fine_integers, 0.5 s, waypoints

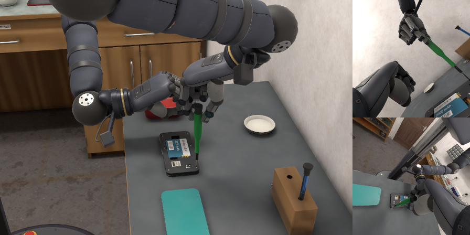R 502 -156 1018, -3 10 -99, -95 29 6, 0, tips 14 38 124, 18 62 125, 7 45 63, -10 43 56, -22 42 51. L 489 -36 962, 83 26 -49, -51 2 -86, 0, tips 21 -44 81, 17 -48 124, 6 -44 74, -10 -40 66, -23 -38 60. Base. Camera 509 -868 1489, -6 83 -56, 100 7 -1
50156,-15556,101797,-18407,24937,1591,23,1375,3813,12402,1753,6200,12519,696,4472,6256,-1026,4298,5568,-2212,4220,5096,48911,-3637,96190,-16179,14221,-6597,0,2113,-4398,8062,1718,-4793,12443,605,-4372,7411,-1019,-4040,6640,-2262,-3835,6012,0,0,0

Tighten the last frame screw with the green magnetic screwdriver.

50081,-15661,101294,-17263,25677,1577,0,2164,6011,11504,1916,4051,11631,694,4475,6249,-1060,4238,5616,-2172,4226,5109,49002,-3599,96122,-16183,14231,-6582,0,2108,-4390,8055,1682,-4777,12503,593,-4388,7480,-993,-4032,6613,-2261,-3835,6003,22,-9,-2
